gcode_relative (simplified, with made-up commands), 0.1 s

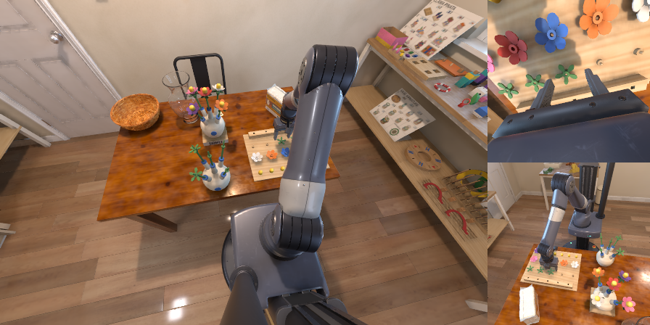R 531 -130 68, -1 -1 -100, -5 100 -1, 63. Base. Head -8 60. Camera 8 144 745, 50 -7 -86, -13 -99 0

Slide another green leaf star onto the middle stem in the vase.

G91 G1 X1.0 Y-2.5 Z-1.2
